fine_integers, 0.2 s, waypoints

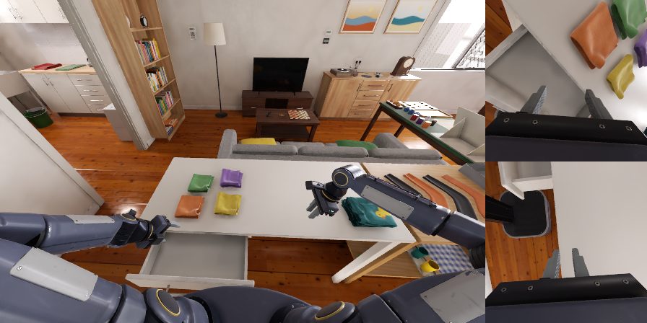R 428 -256 1001, -1 24 -97, 100 1 0, 22. L 340 315 945, 38 -23 -89, 61 -66 43, 70. Base. Camera 56 4 1596, 75 4 -66, 5 -100 0
42775,-25582,100116,-20777,-20984,-2527,2163,34015,31529,94485,25420,10370,3899,7035,0,0,0

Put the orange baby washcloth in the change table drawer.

42685,-25569,100158,-20743,-20936,-2603,2163,36589,31404,94667,26659,9263,3601,7435,-76,-80,1
